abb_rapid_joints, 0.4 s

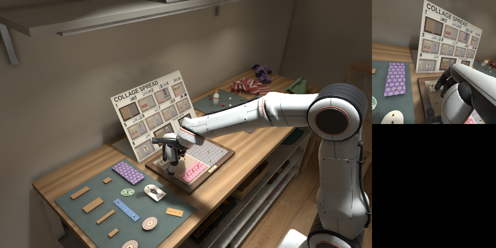R joints -5 10 115 -48 30 71, 666 21 54, 11 16 -98, 80 -60 -1, 33, tips 22 29 161, 22 104 162, 9 62 105, -14 57 94, -30 55 84. Torso joints 379. Base. Camera 76 600 790, 54 -64 -54, -75 -66 3
MoveAbsJ [-5.3,10.2,114.8,-48.3,30.0,70.8], vmax, fine, tool0;
g_MoveTo 33.2;
Set_thumb [22.1,28.8,160.5];
Set_index [22.0,104.4,161.9];
Set_middle [8.8,62.1,105.4];
Set_ring [-13.8,57.1,93.5];
Set_little [-29.9,55.5,84.4];
Set_torso [379.2];
Set_base [0.0,0.0,0.0];

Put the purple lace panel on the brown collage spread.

MoveAbsJ [-13.5,19.0,103.0,-59.8,50.3,89.1], vmax, fine, tool0;
g_MoveTo 33.0;
Set_thumb [22.0,28.7,160.5];
Set_index [22.1,104.5,161.9];
Set_middle [8.8,62.1,105.5];
Set_ring [-13.8,57.2,93.6];
Set_little [-29.5,55.4,84.4];
Set_base [-0.1,-0.1,0.0];
